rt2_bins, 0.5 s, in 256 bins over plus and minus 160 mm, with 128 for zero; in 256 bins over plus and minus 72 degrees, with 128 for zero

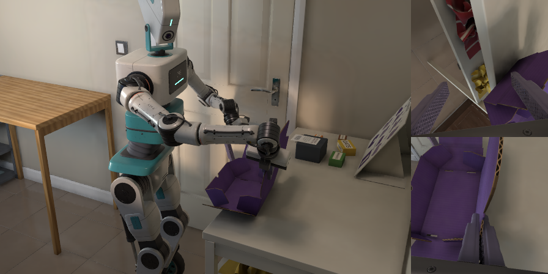R 571 -307 1000, -6 60 -80, 99 -8 -14, 3. L 414 43 874, 43 -61 -67, 73 -21 65, 107. Base. Camera 758 -1633 1694, -27 88 -39, 96 29 0

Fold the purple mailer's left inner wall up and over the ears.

0 128 128 128 128 128 128 255 126 87 160 141 127 140 42 128 128 128
